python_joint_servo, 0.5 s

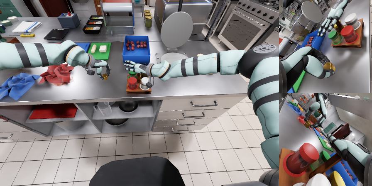R joints 91 49 -102 94 -2 -17 110, 594 -28 937, 32 32 -89, 62 64 45, 23, tips 47 87 63, 22 118 85, 4 128 85. L joints 98 59 -98 94 -101 38 -170, 576 131 962, 0 0 -100, -77 64 -1, 22, tips 13 -20 105, 18 -54 106, 4 -55 105. Torso joints 249. Base. Head -6 46. Camera 132 -7 1367, 60 -7 -79, -10 -100 1
right.servo_j([1.594, 0.856, -1.772, 1.632, -0.028, -0.297, 1.924])
right.gripper.move(0.023)
right.move_thumb(0.047, 0.087, 0.063)
right.move_index(0.022, 0.118, 0.085)
right.move_middle(0.004, 0.128, 0.085)
left.servo_j([1.714, 1.026, -1.717, 1.635, -1.762, 0.667, -2.970])
left.gripper.move(0.022)
left.move_thumb(0.013, -0.020, 0.105)
left.move_index(0.018, -0.054, 0.106)
left.move_middle(0.004, -0.055, 0.105)
torso.move(0.249)
base.move(0.000, 0.000, 0.000)
head.move(-0.098, 0.798)

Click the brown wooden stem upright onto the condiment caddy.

right.servo_j([1.612, 0.935, -1.742, 1.719, -0.008, -0.311, 1.916])
right.move_index(0.022, 0.120, 0.082)
right.move_middle(0.004, 0.129, 0.085)
left.servo_j([1.756, 1.036, -1.716, 1.659, -1.780, 0.706, -2.922])
left.gripper.move(0.007)
left.move_thumb(0.013, -0.032, 0.102)
left.move_index(0.018, -0.048, 0.104)
left.move_middle(0.004, -0.049, 0.103)
